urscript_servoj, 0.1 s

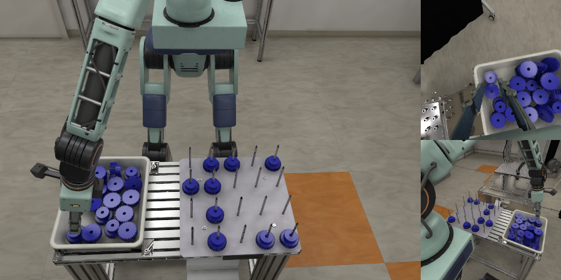R joints 12 63 -15 83 -3 30 71, 555 -281 98, 1 -27 -96, -100 -6 1, 39. Torso joints 346. Base. Camera 958 -6 871, -64 6 -76, 5 100 4
servoj([0.2058, 1.0958, -0.2539, 1.4514, -0.0603, 0.5181, 1.2434])
rq_move(182)
set_torso([0.346])
set_base([0.000, 0.000, 0.0000])

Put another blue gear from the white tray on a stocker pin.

servoj([0.2214, 1.1538, -0.2560, 1.4172, -0.0539, 0.4841, 1.2439])
